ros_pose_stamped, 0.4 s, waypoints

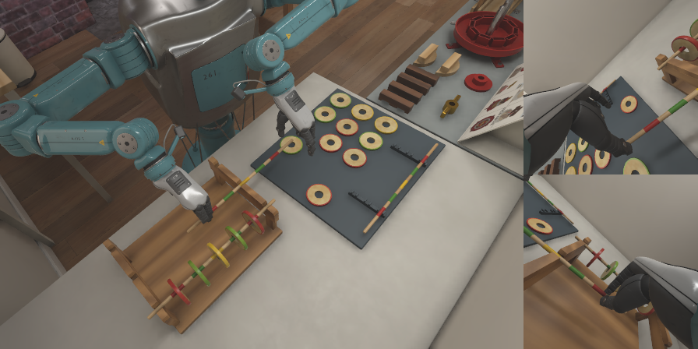R 561 -312 105, 15 2 -99, 98 12 15, 0, tips 15 37 125, 16 55 126, 6 44 67. L 556 -36 134, -1 1 -100, -99 -16 0, 52, tips 15 -1 125, 15 -93 126, 6 -43 74. Base. Camera 921 -379 742, -47 30 -83, 62 78 -7
right_pose: {position: {x: 0.5613, y: -0.3123, z: 0.1046}, orientation: {x: 0.663, y: 0.745, z: 0.057, w: 0.048}}
right_gripper: {position: 0.0000}
right_thumb: {thumb_x: 0.0151, thumb_y: 0.0367, thumb_z: 0.1246}
right_index: {index_x: 0.0161, index_y: 0.0550, index_z: 0.1259}
right_middle: {middle_x: 0.0063, middle_y: 0.0437, middle_z: 0.0669}
left_pose: {position: {x: 0.5558, y: -0.0360, z: 0.1344}, orientation: {x: -0.761, y: 0.648, z: 0.004, w: 0.000}}
left_gripper: {position: 0.0524}
left_thumb: {thumb_x: 0.0153, thumb_y: -0.0005, thumb_z: 0.1248}
left_index: {index_x: 0.0151, index_y: -0.0925, index_z: 0.1256}
left_middle: {middle_x: 0.0064, middle_y: -0.0434, middle_z: 0.0744}
base: {forward: 0.0000, left: 0.0000, turn_left: 0.000}

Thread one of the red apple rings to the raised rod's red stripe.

right_pose: {position: {x: 0.5712, y: -0.3923, z: 0.1035}, orientation: {x: 0.664, y: 0.747, z: 0.023, w: 0.016}}
right_thumb: {thumb_x: 0.0151, thumb_y: 0.0436, thumb_z: 0.1228}
right_index: {index_x: 0.0171, index_y: 0.0488, index_z: 0.1239}
right_middle: {middle_x: 0.0063, middle_y: 0.0436, middle_z: 0.0667}
left_pose: {position: {x: 0.6254, y: -0.0406, z: 0.0846}, orientation: {x: -0.799, y: 0.602, z: 0.000, w: 0.005}}
left_gripper: {position: 0.0528}
left_thumb: {thumb_x: 0.0155, thumb_y: -0.0001, thumb_z: 0.1247}
left_index: {index_x: 0.0153, index_y: -0.0922, index_z: 0.1255}
left_middle: {middle_x: 0.0064, middle_y: -0.0434, middle_z: 0.0745}
base: {forward: 0.0000, left: 0.0001, turn_left: 0.000}
